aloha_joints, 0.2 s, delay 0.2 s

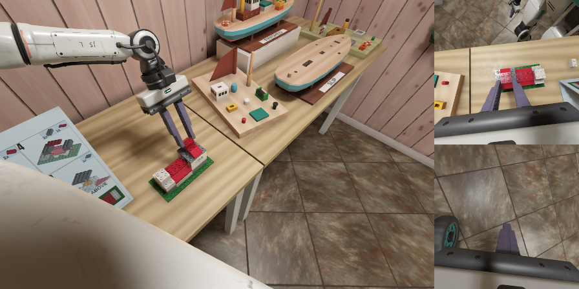R joints -16 9 9 28 -87 -3 -97, 73 -423 333, 19 -27 -94, -5 -96 26, 0. L joints 91 61 -107 91 -65 71 -85, 442 276 848, -14 -38 -91, -95 32 1, 31. Torso joints 343. Base. Head 25 52. Camera 138 32 1305, 56 26 -79, 42 -91 0
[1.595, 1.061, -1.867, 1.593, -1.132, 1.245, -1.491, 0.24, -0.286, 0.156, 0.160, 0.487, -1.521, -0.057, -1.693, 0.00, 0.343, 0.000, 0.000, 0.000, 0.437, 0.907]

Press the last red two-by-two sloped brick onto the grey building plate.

[1.553, 1.051, -1.874, 1.584, -1.151, 1.197, -1.503, 0.00, -0.286, 0.155, 0.166, 0.488, -1.505, -0.056, -1.716, 0.00, 0.343, 0.000, 0.000, 0.000, 0.437, 0.907]
